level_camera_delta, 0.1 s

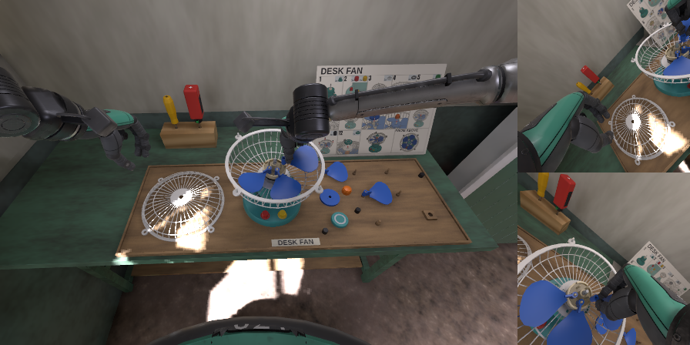R 71 390 383, 5 100 1, 0 -1 100, 0, tips 15 35 124, 17 50 125, 6 44 66, -10 42 59, -22 41 53. L -253 337 322, 0 100 0, -22 0 -98, 23, tips 15 -28 124, 24 -66 125, 7 -65 126, -10 -40 66, -21 -39 60. Base. Head 0 49. Camera 1427, 0 77 64, 100 0 0

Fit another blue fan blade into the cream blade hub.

R499502500500500502501t502507498i500499499m500500500r500500500l500500500 L500500500500500500499t500500500m500500500r500499500l500500499 B500500500
